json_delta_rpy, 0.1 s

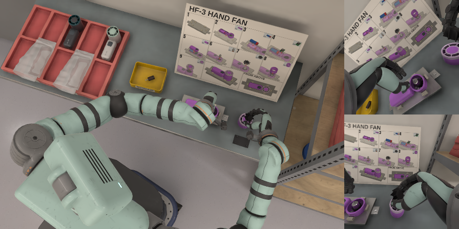R 576 -231 101, 6 66 -75, 100 -7 1, 30, tips 13 16 104, 17 59 105, 3 60 105. L 539 -91 83, 3 -5 -100, -95 -32 -1, 16, tips 13 -26 104, 18 -54 105, 3 -55 105. Base. Camera 146 -215 1263, 24 18 -95, 56 -83 -2

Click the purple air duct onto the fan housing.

{"right": {"position": {"x": -2.5, "y": 10.7, "z": -1.0}, "rotation": {"roll": -3.5, "pitch": -0.4, "yaw": 1.5}, "grip": 0.19}, "left": {"position": {"x": -2.6, "y": 10.6, "z": 1.8}, "rotation": {"roll": -3.2, "pitch": -1.5, "yaw": 1.4}, "grip": 0.13, "thumb": {"thumb_x": 0.6, "thumb_y": -3.5, "thumb_z": -0.1}, "index": {"index_x": -0.1, "index_y": 2.6, "index_z": -0.9}, "middle": {"middle_x": 0.0, "middle_y": 1.9, "middle_z": 0.1}}}
